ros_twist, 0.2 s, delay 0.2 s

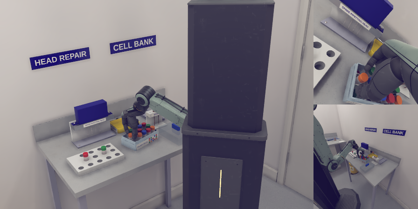R 238 446 69, 0 1 -100, 68 73 1, 26, tips 19 24 148, 20 88 150, 8 52 86, -13 48 78. Base. Camera -1081 -27 821, 89 23 -40, 23 -97 -4

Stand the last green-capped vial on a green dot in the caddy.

twist: {linear: {x: -0.004, y: 0.001, z: 0.075}, angular: {x: 0.00, y: 0.00, z: 0.04}}
gripper: {position: 0.027}
thumb: {thumb_x: 0.000, thumb_y: 0.000, thumb_z: 0.000}
index: {index_x: 0.000, index_y: 0.000, index_z: 0.000}
middle: {middle_x: 0.000, middle_y: 0.000, middle_z: 0.000}
ring: {ring_x: 0.000, ring_y: 0.000, ring_z: 0.000}
cmd_vel: {linear: {x: 0.000, y: 0.000}, angular: {z: 0.00}}
